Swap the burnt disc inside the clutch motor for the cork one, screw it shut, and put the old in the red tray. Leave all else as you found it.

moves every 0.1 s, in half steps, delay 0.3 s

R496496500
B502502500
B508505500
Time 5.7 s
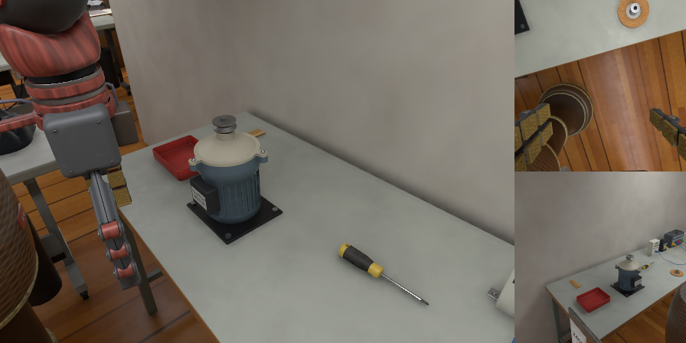C534 R457576325500600500543500410132e388431350

R498498504 B517511500
B526516500
B532521500
B537524500
B539525500
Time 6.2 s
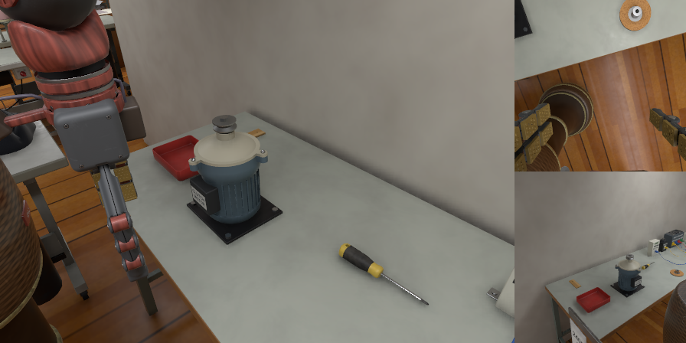C534 R459576329500600500543500410132e390431354

B539525500
B537524500
B534522500
B528518500
B520513500
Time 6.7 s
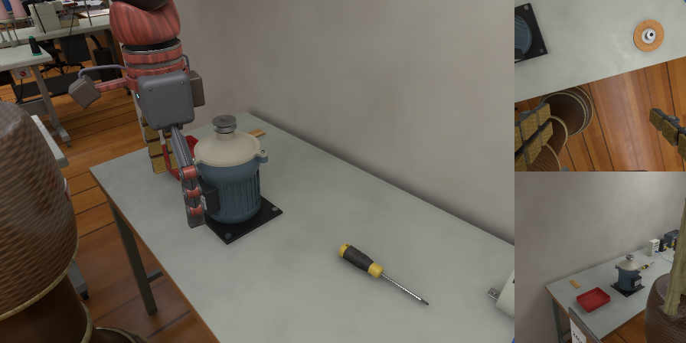C534 R472576349500600500543500410132e402431372

B511507500
hold
hold
hold
hold
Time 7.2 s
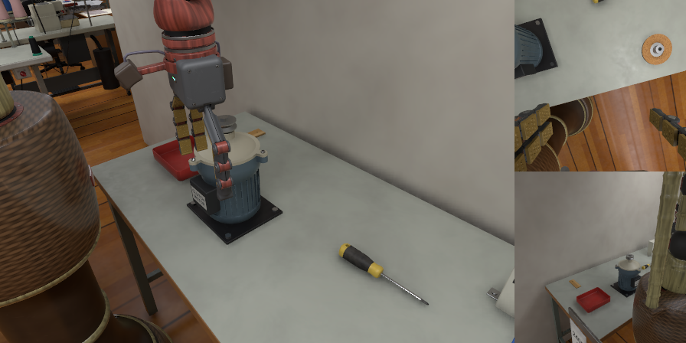C534 R478576360500600499543499410132e409431385

hold
hold
hold
hold
hold
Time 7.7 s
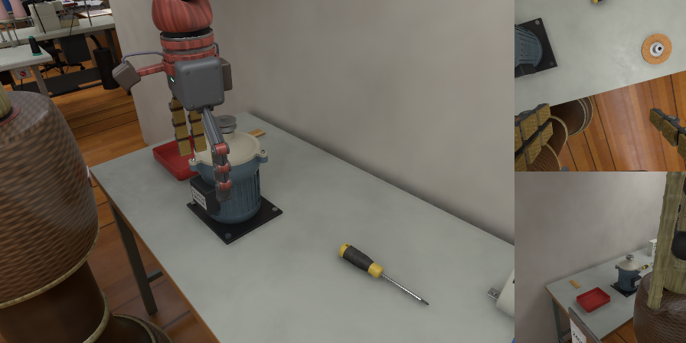C534 R478576360500600500543500410132e410431385

hold
R513508507500488500460
R529522514500474500460
R554542524500458500460
R570556529500444500500
